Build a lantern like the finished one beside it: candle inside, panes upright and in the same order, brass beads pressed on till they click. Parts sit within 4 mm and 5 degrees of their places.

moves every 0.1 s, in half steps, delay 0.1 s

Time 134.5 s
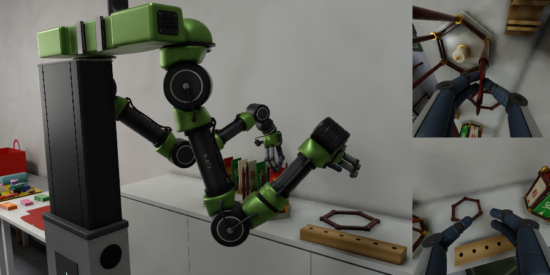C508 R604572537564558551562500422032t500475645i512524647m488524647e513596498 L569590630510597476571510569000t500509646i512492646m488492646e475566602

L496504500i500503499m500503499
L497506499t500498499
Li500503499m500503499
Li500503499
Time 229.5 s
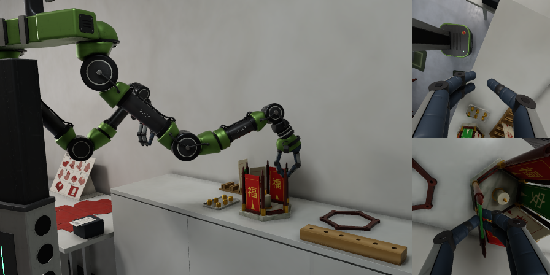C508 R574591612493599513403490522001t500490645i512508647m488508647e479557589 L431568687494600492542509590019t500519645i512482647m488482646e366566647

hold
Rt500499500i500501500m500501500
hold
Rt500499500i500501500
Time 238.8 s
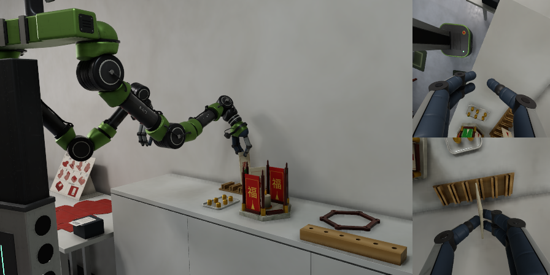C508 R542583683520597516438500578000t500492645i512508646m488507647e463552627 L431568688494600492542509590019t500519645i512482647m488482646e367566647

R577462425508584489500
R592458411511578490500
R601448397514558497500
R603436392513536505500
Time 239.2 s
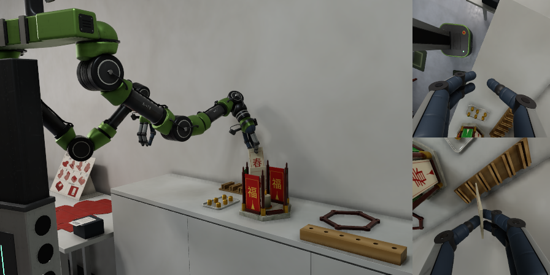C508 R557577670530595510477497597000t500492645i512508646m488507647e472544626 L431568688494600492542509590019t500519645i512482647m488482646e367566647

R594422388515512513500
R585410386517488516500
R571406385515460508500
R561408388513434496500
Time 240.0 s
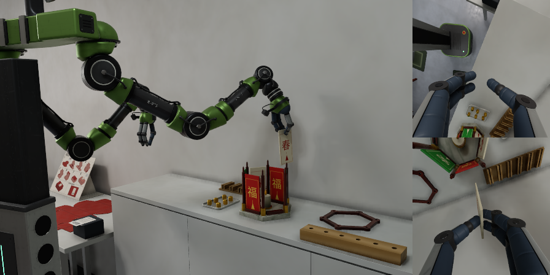C508 R580552636522592531432491573000t500492645i512508646m488507647e486543604 L431568687494600492542509590019t500519645i512482647m488482646e366566647

R513484394475412472500
R499504383469422486500
R486528369469446500500
R477544365472472507500
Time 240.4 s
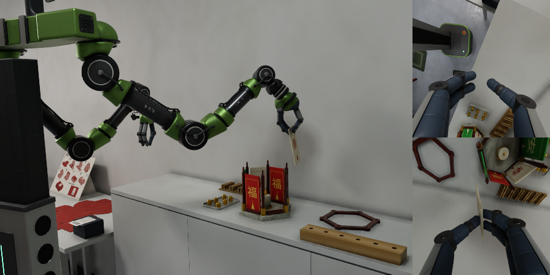C508 R581552618518595526407508536000t500492645i512508646m488507647e485550592 L431568687494600492542509590019t500519645i512482647m488482646e366566647

R471554376483512511500
R471556394496546511500
R469554417509576509500
R470552433516592506500
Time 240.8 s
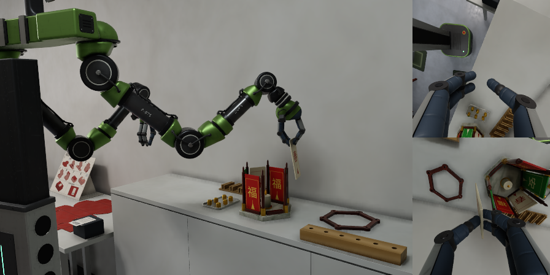C508 R577561600516597519414504550000t500492645i512508646m488507647e481556586 L431568687494600492542509590019t500519645i512482647m488482646e366566647

R466548443518600505500
R459550447516600506500
R449556449512588510500
R441562451506570513500
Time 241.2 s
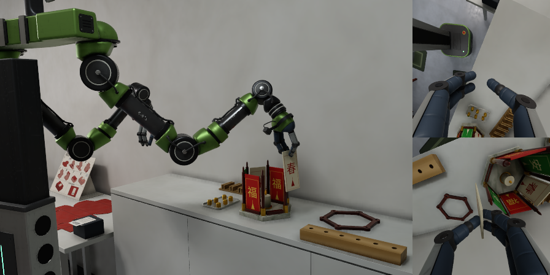C508 R572569592523596518447496585000t500492645i512508646m488507647e478560585 L431568688494600492542509590019t500519645i512482647m488482646e366566647

R443562465503542514500
R451556486501518511500t500515493i500487494m500485493
R462546514
R471534532
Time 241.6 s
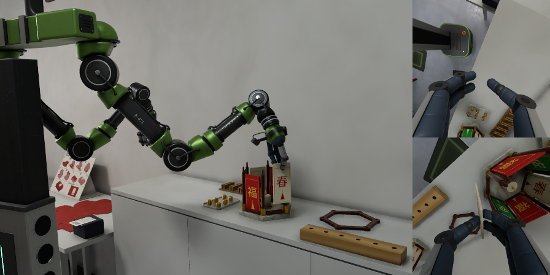C508 R563580588520597515469491595000t500492645i512508646m488507647e471566583 L431568687494600492542509590019t500519645i512482647m488482646e366566647

R482520531501498502500
hold
hold
hold
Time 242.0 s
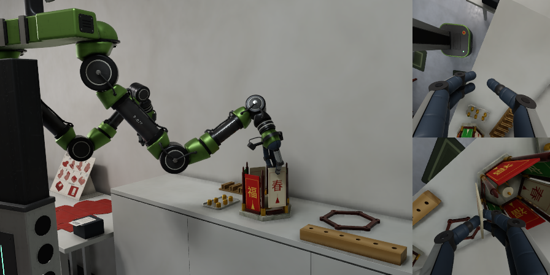C508 R561583592519597516468491594000t500492645i512508646m488507647e469567585 L431568688494600492542510590019t500519645i512482647m488482646e366566647

hold
hold
hold
R492498511
R488498521501500497500
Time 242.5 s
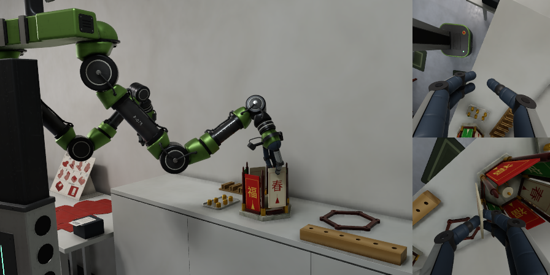C508 R561583592519597516468491594000t500492645i512508646m488507647e469567585 L431568687494600492542509590019t500519645i512482647m488482646e366566647

R485500529
R485500529
R489508523502500499500
R493516512
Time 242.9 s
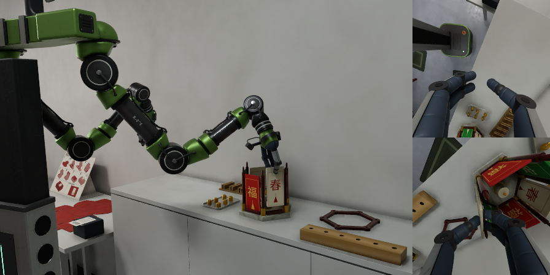C508 R560583596520597516468491594000t500492645i512508646m488507647e468568587 L431568688494600492542509590019t500519645i512482647m488482646e366566647

R496524502
R497526499
R496526497
R497524499
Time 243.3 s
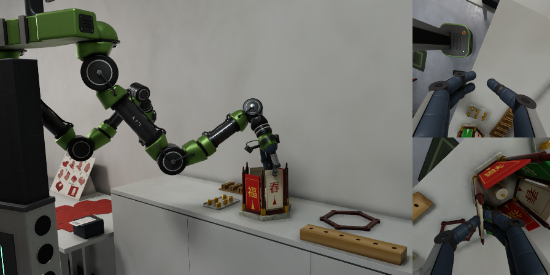C508 R559587597520597517468490594000t500492645i512508646m488507647e466569586 L431568687494600492542509590019t500519645i512482647m488482646e367566647

R497516499
hold
hold
hold
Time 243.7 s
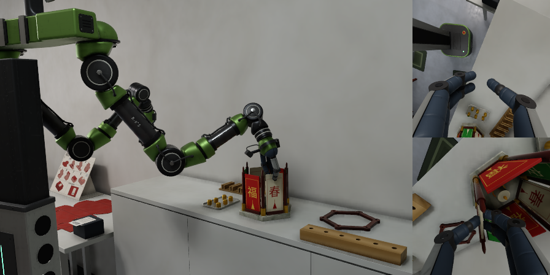C508 R560590597520597517468490594000t500492645i512508646m488507647e465569586 L431568687494600492542509590019t500519645i512482647m488482646e366566647

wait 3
R496498500t500511495i500490495m500488494
R495498503500498500500t500508497i500492496m500490496
R495500503t500506498i500493497m500492497
R495500503503498501500t500505498i500495497m500493497
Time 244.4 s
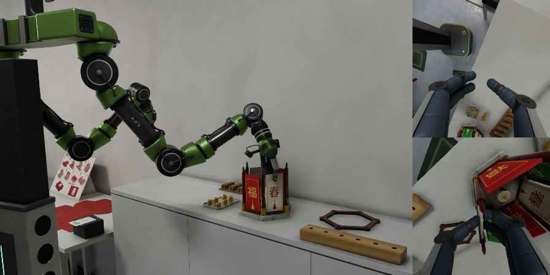C508 R559590598520597517468490594000t500491645i512508646m488507647e465570586 L431568687494600492542509590019t500519645i512482647m488482646e366566647

R496502502t500504498i500496498m500494497
R496502500t500504499m500495498
R497504499t500503499i500497499
R496504497m500496498
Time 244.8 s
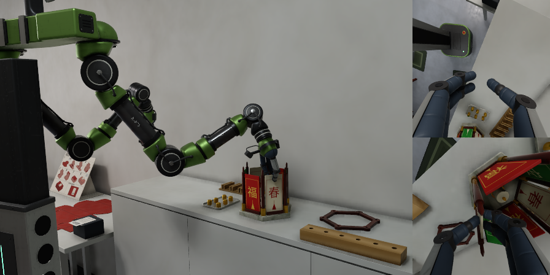C508 R559591598519596518467489594000t500490646i512508646m488507647e465570586 L431568687494600492542509590019t500519645i512482647m488482646e366566647

hold
hold
Rt500503499
Ri500498499
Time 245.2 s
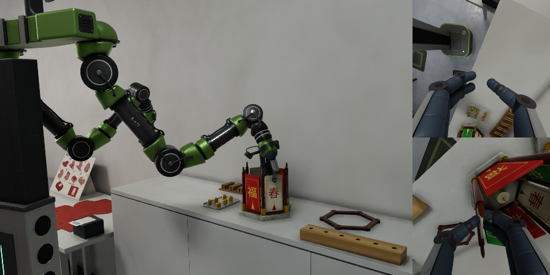C508 R559591598519596518467489594001t500490646i512508646m488507647e465570586 L431568687494600492542509590019t500519645i512482647m488482646e366566647

Rm500496499
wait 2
Rt500499500i500501500m500501500
hold
Rt500499500i500501500m500501500
Rt500499500i500501500m500501500
Ri500501500m500501500
R496498500t500499500i500501500m500501500
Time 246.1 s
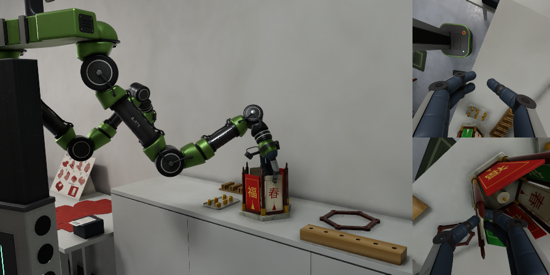C508 R559592598519596518467489594004t500488646i512510646m488509647e465570586 L431568687494600492542509590019t500519645i512482647m488482646e367566647

Ri500501500m500501500
Rt500499500i500501500m500501500
Ri500501500m500501500
Rt500499500i500501500m500501500
Ri500501500m500501500
Rt500499500i500501500m500501500
Ri500501500m500501500
Rt500499500i500501500m500501500
R497484499t500495500i500506500m500505499 L483502502500498500500
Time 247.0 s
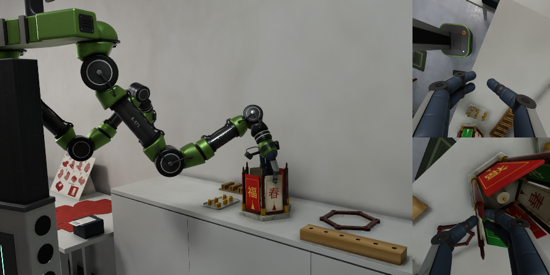C508 R559592598519596518467489594008t500486646i512512646m488511647e465570586 L431568687494600492542509590019t500519645i512482647m488482646e366566647

R497462499m500505499 L460510504500494500500
R497440499m500506499 L427522509500490500500
R496426497501502497500 L395534513498484501500
R494422501502506486500m500502500 L370540516498480501500
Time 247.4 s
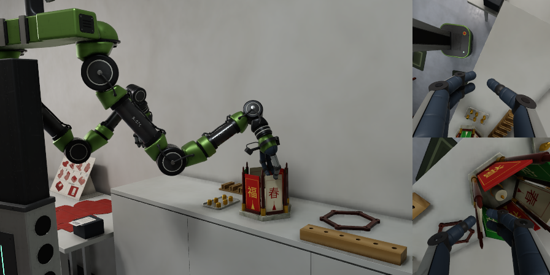C508 R559586598519596518467489594018t500482646i512518646m488517646e466569586 L425570689494600492539510592019t500519645i512482647m488482646e363568647

R489426505503512470500 L358544518498478501500
R479434521501504462500 L350546517500476500500
R465440542497486466500 L349546518500472500500
R449448569488458479500 L348546516501470502500
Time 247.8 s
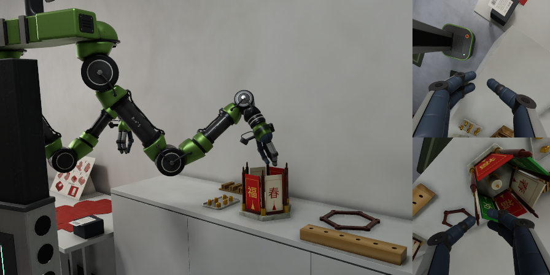C508 R557574601536591518468494594019t500482646i512518647m488518646e463571588 L399579692496599491525510596019t500519645i512482647m488482646e344579643

R432458593479432494500 L349546518501468502500
R423466613471416505500 L352544516501466502500
R417474622468406511500 L357542516501466502500
R416478630469404515500 L371538514501468502500
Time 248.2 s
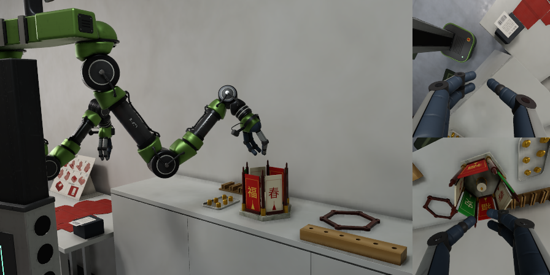C508 R546568618529594519432506573019t500482646i512518647m488518646e458572594 L376586696497599490507510599019t500519645i512482647m488482646e329584637

R415482632469404515500 L393530509501474502500
R419482635472404516500 L427520504503480501500
R420486637471406514500 L459512502
R423488635473408513500
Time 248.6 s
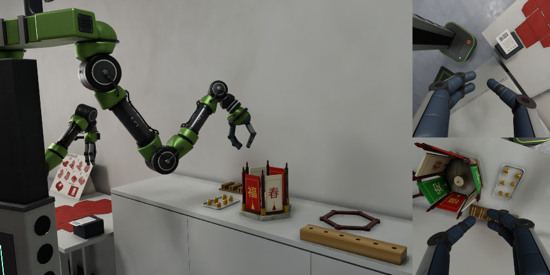C508 R535565637513598514406507533019t500482646i512518647m488518646e457571600 L362590697498600490495509599019t500519645i512482647m488482646e322585632

R425488634475410512500
R433490619478420510500
R445490598484436508500
R461492566491456504500
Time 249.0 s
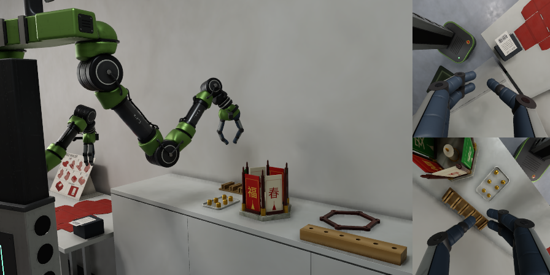C508 R522564660501600502402501480019t500482646i512518647m488518646e457566613 L361591698498600491493509599019t500519645i512482647m488482646e321586631

R477494535
hold
R496498502 L498498496
hold
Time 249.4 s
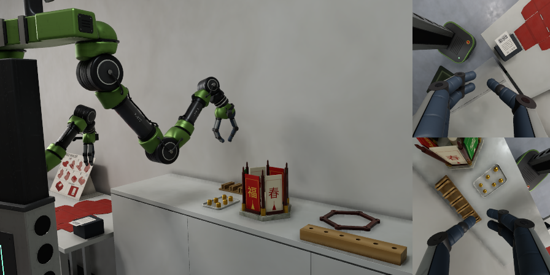C508 R520563665500600500405500470019t500482646i512518647m488518646e456565615 L361591697498600491493509599019t500519645i512482647m488482646e321586631

R497500499500500500500
R497498499
B499497500
B497490500
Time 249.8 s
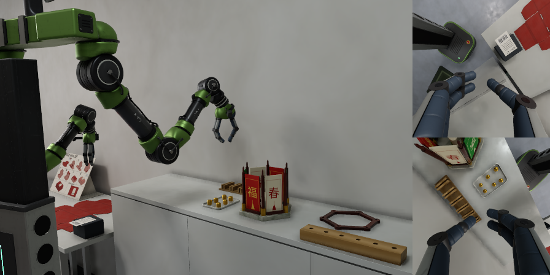C508 R520564665500600500405500470019t500482646i512518647m488518646e456565615 L362591697498600491493509599019t500519645i512482647m488482646e321586630

B495483500
R505500491 L504496494500500500500 B493476500
B491469500
B489462501
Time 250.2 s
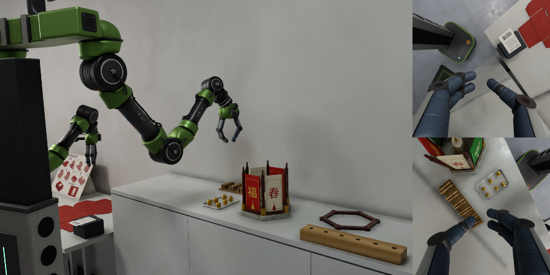C508 R525563660500600500405500470019t500482646i512518647m488518646e461565610 L367591692499600491493509599019t500519645i512482647m488482646e325586626

B487457501
B485452500
B484448500
B483444501
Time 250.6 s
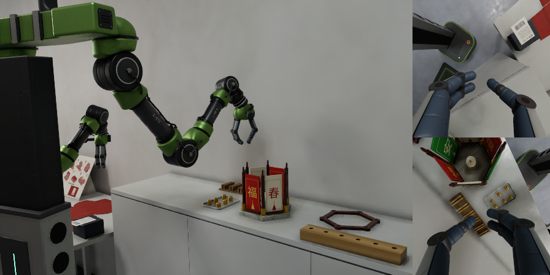C508 R543564644500600500405500470019t500482646i512518647m488518646e480565594 L384591676498600491493509599019t500519645i512482647m488482646e344586610

B482441501
B482438500
B481437500
B481436501
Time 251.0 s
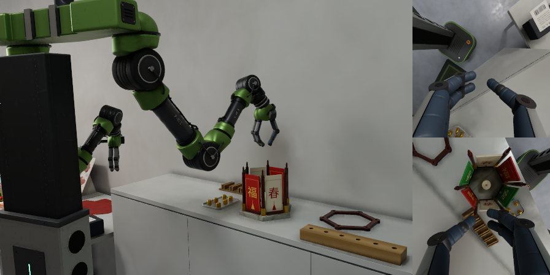C508 R563564626500600500405500470019t500482646i512518647m488518646e500565576 L405590658498600491493509599019t500519645i512482647m488482646e364586591

B480435501
L496500497 B481436501
B481437500
B482440500
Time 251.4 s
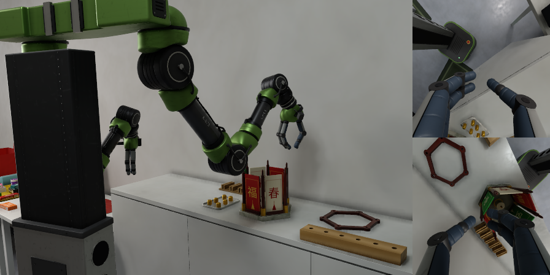C508 R585564606500600500405500470019t500482646i512518647m488518646e521565557 L426590638498600491493509599019t500519645i512482647m488482646e386586572

B483443501
B484447501
B485451500
B487456500
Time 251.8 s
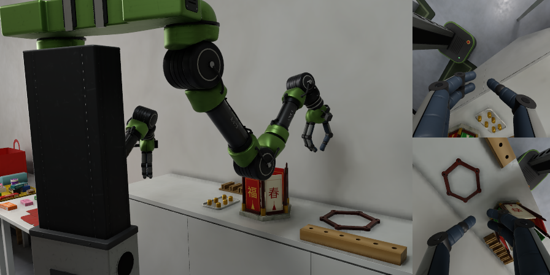C508 R603564590500600500405500469019t500482646i512518647m488518646e539565540 L444591622498600491493509599019t500519645i512482647m488482646e404586555

B488461501
B490467501
B492474500
B495481500
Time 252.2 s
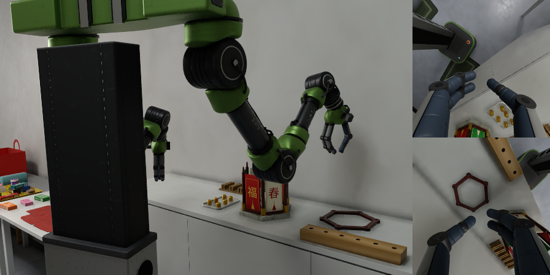C508 R613564581500600500405500469019t500482646i512518647m488518646e549565532 L455590612498600491493509599019t500519645i512482647m488482646e413586547

B496488500
hold
hold
hold
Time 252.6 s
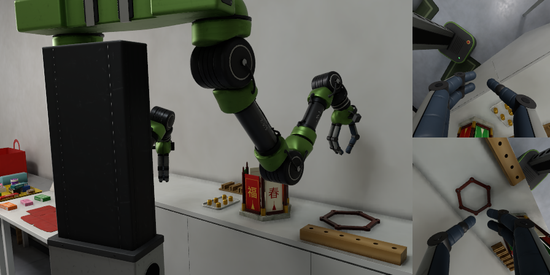C508 R616564578500600500405500469019t500482646i512518647m488518646e553565528 L458591610498600491493509599019t500519645i512482647m488482646e417586543

hold
hold
hold
Rt500499499
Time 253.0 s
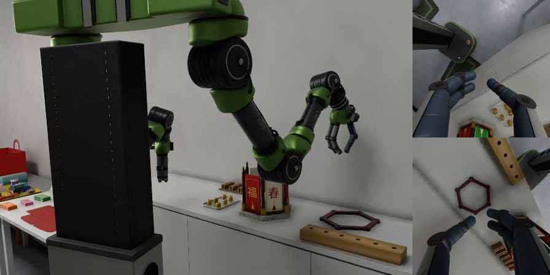C508 R616564579500600500405500469019t500482646i512518647m488518646e553565528 L457591610498600491493509599019t500519645i512482647m488482646e417586543

hold
Rt500492500i500508500m500508500
Rt500484500i500515500m500515500
Rt500481501i500523500m500519501
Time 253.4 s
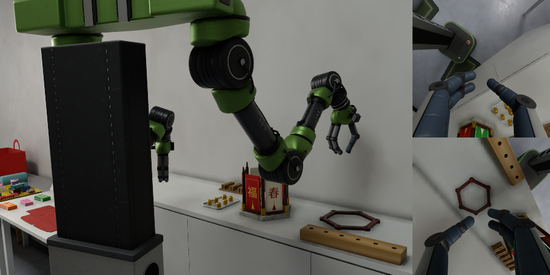C508 R616564578500600500405500469028t500477645i512522647m488522646e553565528 L458591610498600491493509599019t500519645i512482647m488482646e417586543

Rt500478501i500521501m500524501
Rt500473500i500526501m500527500
Rt500471499i500527499m500531499
Rt500473499i500524500m500528499
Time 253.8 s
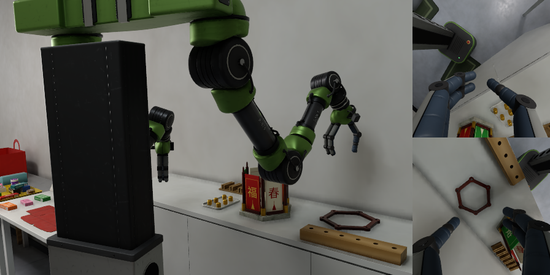C508 R616564579500600500405500469087t500447647i512551648m488551648e553565528 L457591610498600491493509599019t500519645i512482647m488482646e417586543

hold
R497502499t500501500i500497499m500495499
R501524502t500511500i500491499
R507554505i500491498m500490499
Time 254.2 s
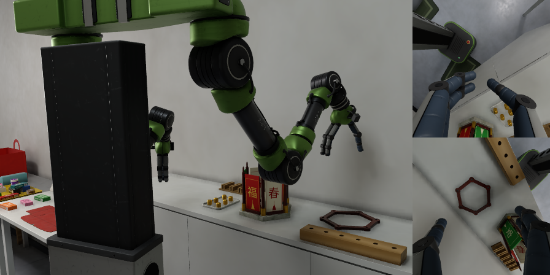C508 R616565579500600500405500469112t500433646i512562647m488564647e553565528 L457591610498600491493509599019t500519645i512482647m488482646e417586543

R513592509498502501500t500509499i500497499m500491499
R518622514t500503499i500496500m500495500
R520642515t500504499i500496500m500496500
R521652516t500502500i500497500m500498500
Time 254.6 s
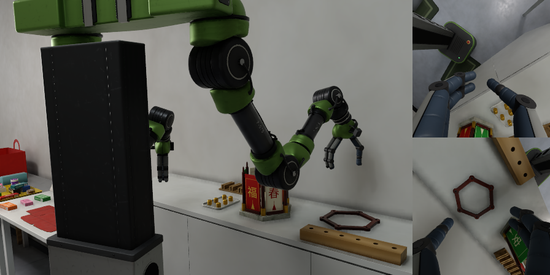C508 R619582581499600499405499470098t500441645i512557647m488556646e549569524 L457591610498600491493509599019t500519645i512482647m488482646e417586543

R521652516t500509501i500493501m500492501
R520646515t500502500i500499500m500499500
R517622512m500501500
R512594507
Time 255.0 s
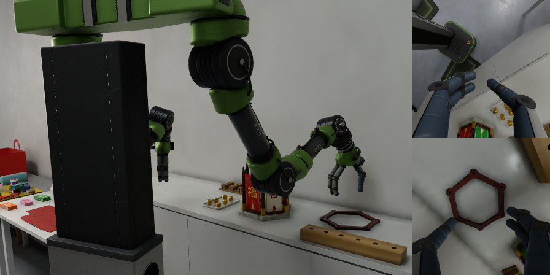C508 R623606584499600499405498470091t500445646i512554647m488553647e546572521 L457591610498600491493509599019t500519645i512482647m488482646e417586543

R506556504
hold
hold
R497500499502500499500
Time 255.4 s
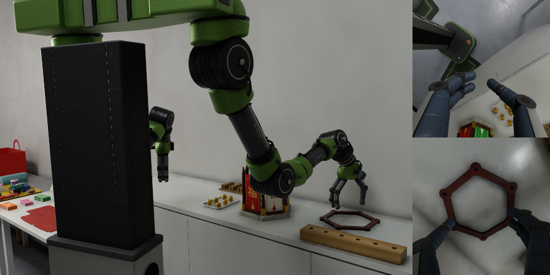C508 R624613584499600499405499470093t500444645i512555647m488555647e546572521 L457591610498600491493509599019t500519645i512482647m488482646e417586543

R497498499
hold
hold
R497516499
R497536499500498500500
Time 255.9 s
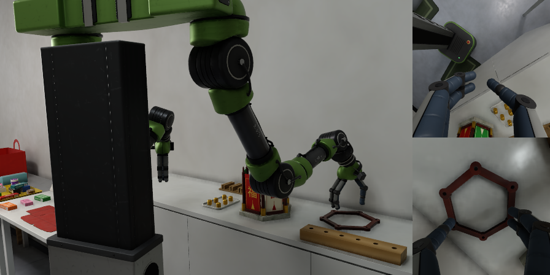C508 R624613584499600500405499470093t500444645i512555647m488555647e546573520 L457591610498600491493509599019t500519645i512482647m488482646e417586543

R497552499
R496554497
R498546496
R498536496
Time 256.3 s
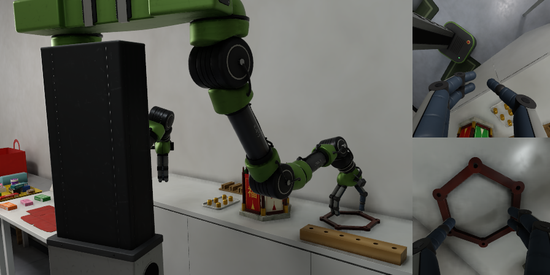C508 R624621584499600500405499469093t500444645i512555647m488555647e545573520 L457591610498600491493509599019t500519645i512482647m488482646e417586543

R499526498
R497520499501500497500
R497512499
hold
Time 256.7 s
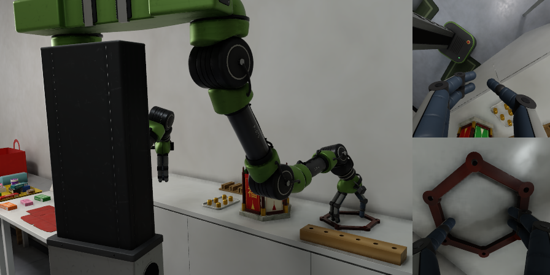C508 R624626584499600500405499469093t500444645i512555647m488555647e545573520 L457591610498600491493509599019t500519645i512482647m488482646e417586543

R497500499
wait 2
Rt500492500i500508500m500509500
Rt500489500i500511500m500514500
Rm500514499
